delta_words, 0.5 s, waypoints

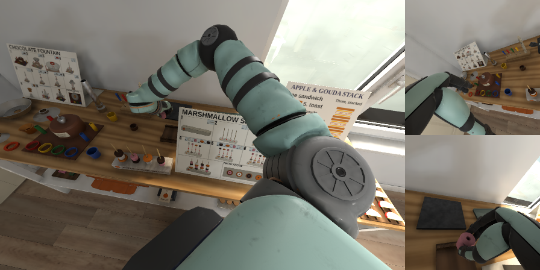R -158 452 483, -22 94 25, 74 0 67, 18, tips 13 22 105, 17 53 106, 3 52 105. L -344 88 117, 0 100 0, 63 0 -78, 81, tips 13 10 103, 18 -89 104, 3 -90 105. Base. Head -39 47. Camera 607, 5 78 63, 100 -6 0

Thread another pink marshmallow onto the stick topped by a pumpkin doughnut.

R left 37 up 27 near 116 tipnear 1 ccw 21 close 15t500505499i500496499m500499500 L right 0 tipaway 0 B500500500
